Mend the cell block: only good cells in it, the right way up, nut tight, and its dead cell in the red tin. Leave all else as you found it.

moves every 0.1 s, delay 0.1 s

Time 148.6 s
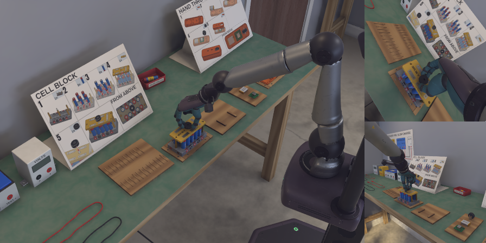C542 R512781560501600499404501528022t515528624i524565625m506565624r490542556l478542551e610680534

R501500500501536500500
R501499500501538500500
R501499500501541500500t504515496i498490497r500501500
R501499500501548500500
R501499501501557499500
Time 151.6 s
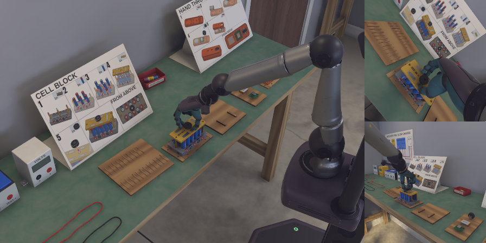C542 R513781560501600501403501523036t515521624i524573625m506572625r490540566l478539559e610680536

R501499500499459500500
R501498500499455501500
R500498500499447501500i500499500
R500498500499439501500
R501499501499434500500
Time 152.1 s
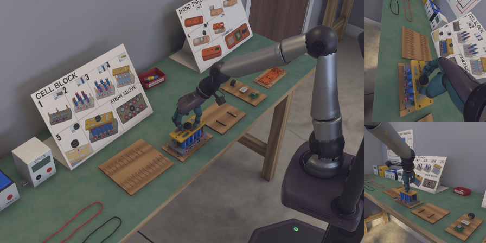C542 R512781560500600501406501467036t515521624i524573625m506572625r490540566l478539559e609683550

R502500501499432500500
R502500501499431499500
R502501500499431499500t500505500i500495500m500495500
R502501501500431499500
R502501501500435499500i500495500m500495500
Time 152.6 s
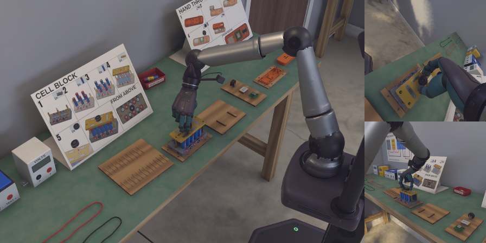C542 R512780560499600500479500402034t515522624i524571625m506571626r490540566l478539559e596698572

R501500501500454499500t499500500i500499500m500499500
R501501500501476498500t500504499i499498499m500498499r500500499l501500499
Rt500511498i499495499m500496498r500500497l501500498
R502500500t501512497i499493498m500494498l501500497
Rt501510498i500495499m500496499r500500497
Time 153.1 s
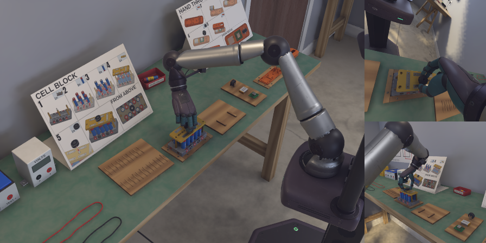C542 R512781560500600500539500408025t515526624i523566625m506566625r490540565l479539559e583708574

R501500500500501500500t501512497i499494499m500495499r500500497l501500497
R501500500500506500500t501516496i499492498m500493498
R502500500500514500500r500500497l500501498
R502500500500531500500t502518495i499491497m500492497r500501497l500500498
R501500499500547500500l500500498
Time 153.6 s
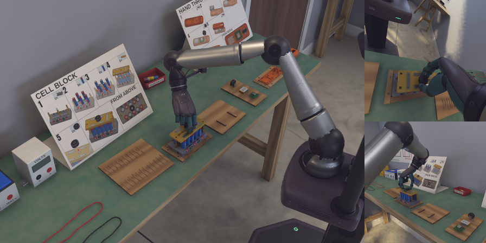C542 R512781561500600500529500404022t514527624i524565625m506565625r490540560l479540554e586706575

R501499499500558500500t504519494m500492497r500501497l500501498
R501499500500562500500t504522493i498490497m499491496
R501499500500563501500t504525492i498489497m499490496r500501498l500501499
R501500500500563501500i498488497m499489496r500501499l500501499
R501500500500563501500
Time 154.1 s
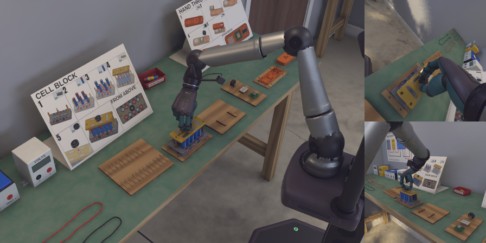C542 R512781561501600500455500411022t514528624i523564625m506564624r490541557l478541552e600695569

R501500500500563501500t505525491r499501499l500501499
R501500500500559501500
R502500500501554500500
R501500499501547500500
R501500499501541500500
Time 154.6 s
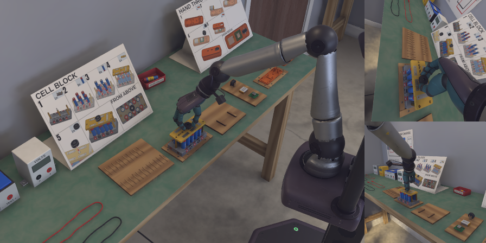C542 R512781561501600499402500481021t515528624i524565625m505564625r490542556l478542551e610683548

R501500499501536501500
R501500499500533501500
R501500499500532500500
R501500499500532500500
R501500499501532499500
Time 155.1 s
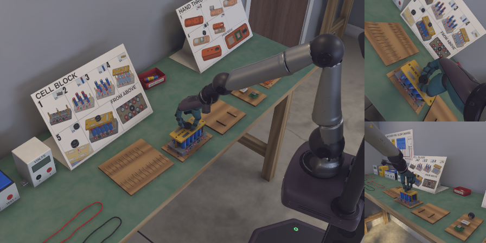C542 R513781560500600499407500536021t515528624i524565626m505564625r490542556l478542551e609680531

R501500500501532500500
R501500500501532500500
R501500500501533500500
R500500500501533499500
R500500500501533499500
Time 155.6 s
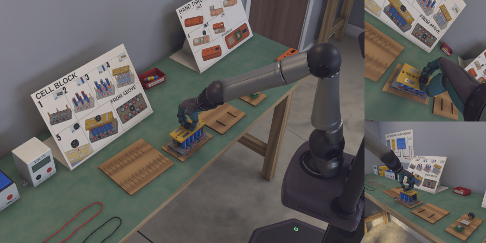C542 R513781560499600499438500579021t515528624i524565626m505564625r490542556l478542551e603681519

R501500500501532499500
R501499500501532500500
R501500500500532499500t504524492i498487495r500501500
R501500500500532499500
R501500500500532499500
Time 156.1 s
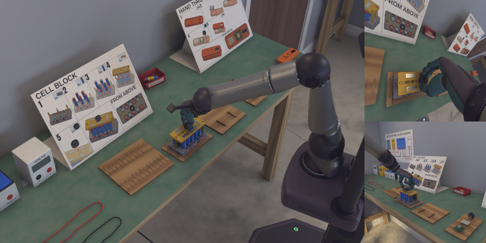C542 R512781560499600500478500597021t515528624i524565626m505564625r490542556l478542551e596684514

R501500500500532500500
R501500500500532500500
R501499500500532500500
R501499500500532500500
R501500500500532500500
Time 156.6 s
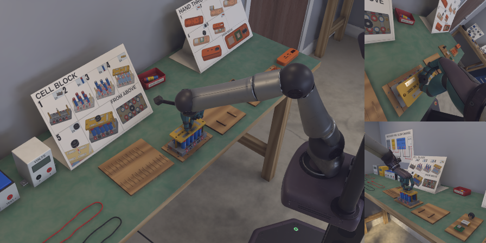C542 R512781560500600500526500597021t514528624i524565625m505564625r490543556l478542551e585691510

R501500501500532500500
R501500500500532500500
R502499500499532500500
R502499500499532500500
R502499500499527500500t508524492
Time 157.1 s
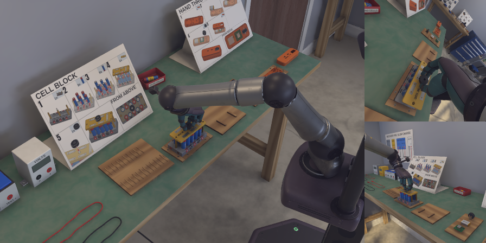C542 R512781560500600501568500573021t512529624i524564625m505565625r490543556l478542551e573698509

R501500500500517500500
Rt510524492
hold
R502499500500499500500
Rt511524492i497487496m500488495
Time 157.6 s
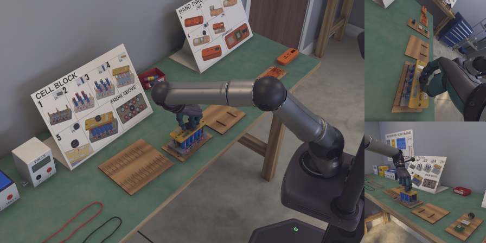C542 R512781560500600501584500555021t511529624i524564625m505565625r490543556l478542551e568702511

hold
hold
hold
Rt507515496i498492498m500493497
Rt501503500i500499500m500499500
Rt500498500i500502500m500502500
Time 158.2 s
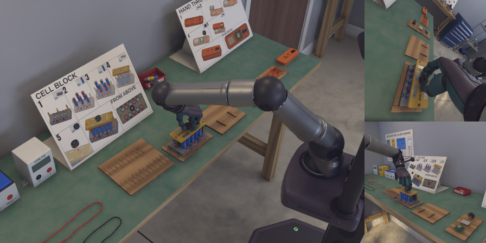C542 R512781560500600501583500556022t512528624i524564625m506565625r490543556l478542551e569702510

Rt500496500i500504500m500504500
Rt501492500i500508500m500508500r500499501l500499501
Rt502486500i499515500m500513500r500499502
Rt503489500i499511500m500510500r500498506l501498505
Rt502494500r500499504l501499504
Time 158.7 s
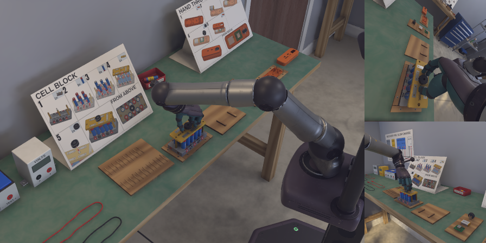C542 R512781560500600501583500556044t513517624i524577626m506576625r490542557l478541552e569702510

Rl501499506
Rr500498503
Rt501500500r500498503l500499504
Rr500499503l500500502
R501496501
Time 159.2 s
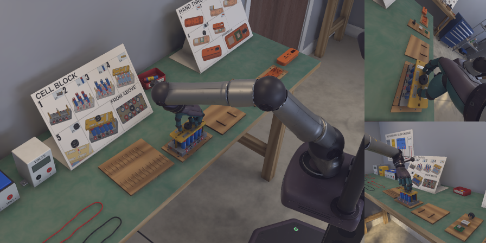C542 R512781560500600501583500556051t515514624i523580625m506579625r490539564l478539559e569702510

R501488501r500501502
R502477500500496500500
R504464498500485500500
R506458496500472500500
R508459496499461500500
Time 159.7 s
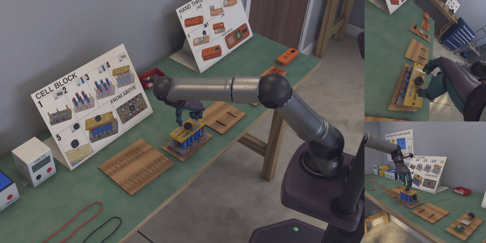C542 R513773560500600500577500564051t515514624i523580625m506579625r490540566l478539560e572699510

R509466495499455500500
R509470495500452500500
R509474494500454500500
R508477495500460500500
R506482496500469500500
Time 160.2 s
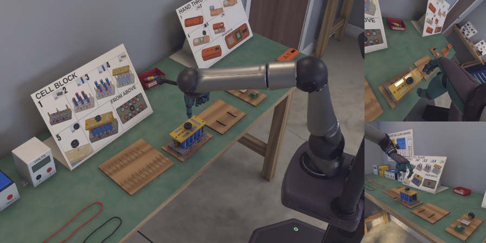C542 R516758558500600499521500598051t515514624i523580625m506579625r490540566l478539560e595685512

R504487497500478501500
R504492498500486501500
hold
hold
R501499501
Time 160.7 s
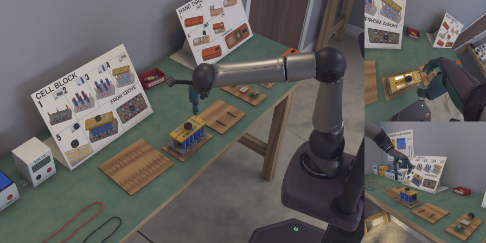C542 R517754556500600499493500600051t515514624i523580625m506579625r490540566l478539560e607681516

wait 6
R502499501
R502499502
hold
hold
hold
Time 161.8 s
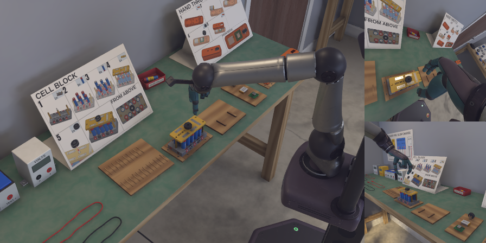C542 R517754557500600499494501600051t515514624i523580625m506579625r490540566l478539560e607681516

hold
hold
hold
hold
hold
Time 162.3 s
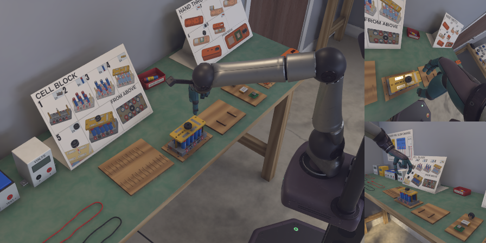C542 R517754557500600499494501600051t515514624i523580625m506579625r490540566l478539560e607681516

hold
hold
hold
hold
hold
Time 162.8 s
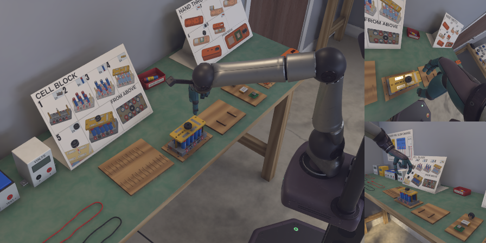C542 R517754557500600499494501600051t515514624i523580625m506579625r490540566l478539560e607681516

done
